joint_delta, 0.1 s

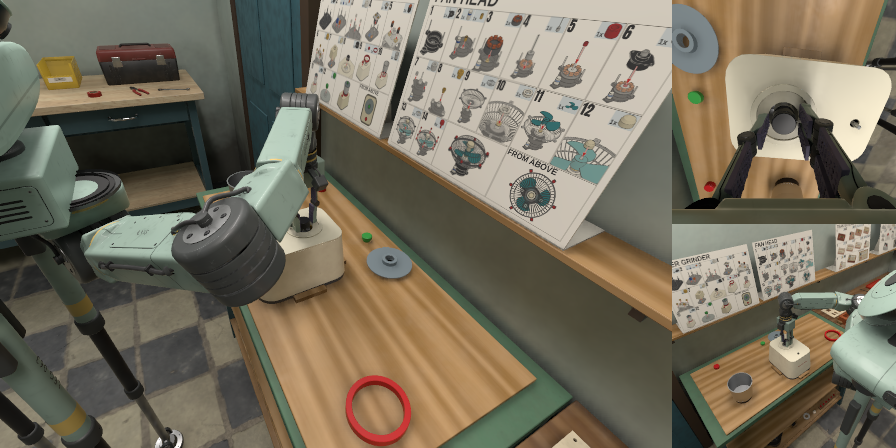R joints 64 109 -72 119 -64 95 143, 614 5 169, 0 0 -100, -99 -11 0, 38. Torso joints 620. Base. Camera 365 -591 615, 40 71 -58, 88 -47 3

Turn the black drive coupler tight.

R482452526499473548236500 B500500500
